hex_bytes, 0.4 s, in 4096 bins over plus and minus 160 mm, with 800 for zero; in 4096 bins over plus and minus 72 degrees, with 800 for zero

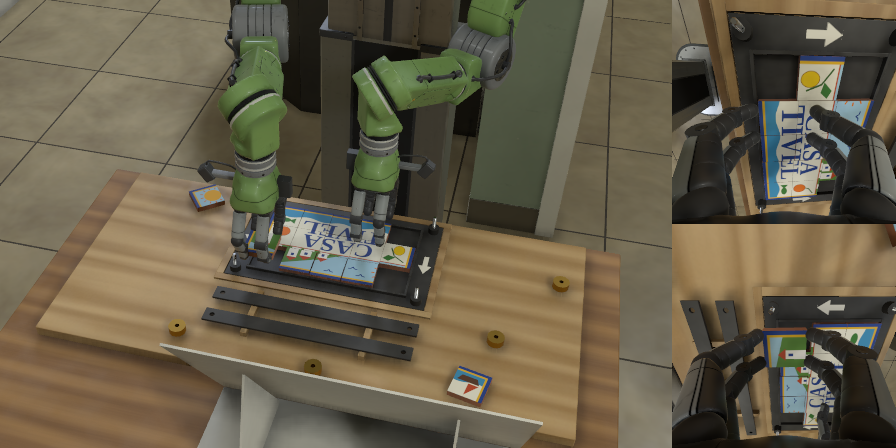R -112 926 1002, -1 100 1, 22 -1 97, 45, tips 18 -29 146, 18 32 146, -18 32 146, -18 -30 146. L 69 951 1072, -2 100 -7, -25 -7 -96, 57, tips 18 36 146, 18 -37 146, -18 -37 146, -18 36 146. Base. Camera 1004, 0 66 75, 100 -1 0

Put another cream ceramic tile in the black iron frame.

7E17F191380080281EC2F8007E880280081980D8008008008008008009B0A477298587FD8478DD800800800800800800800800800800800800800800800
